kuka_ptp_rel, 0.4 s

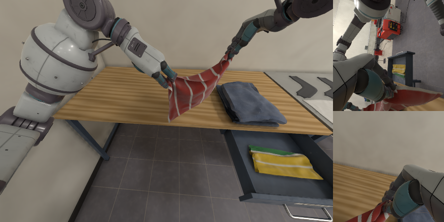R joints -14 122 55 111 82 -46 71, 783 -228 1167, 16 36 -92, 98 -12 12, 0, tips 20 43 154, 31 60 154, 6 63 156. L joints 92 41 -34 123 105 -82 -70, 587 41 1126, 48 -42 -77, 66 75 0, 0, tips 21 -51 154, 35 -63 155, 5 -63 155. Torso joints 376. Base. Head 5 45. Camera 235 7 1328, 70 6 -71, 9 -100 0

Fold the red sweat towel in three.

R: PTP_REL {A1 -0.90, A2 0.89, A3 0.15, A4 -1.77, A5 0.80, A6 1.63, A7 -2.06}
L: PTP_REL {A1 0.61, A2 -0.65, A3 -0.95, A4 0.77, A5 -2.31, A6 0.98, A7 3.51}
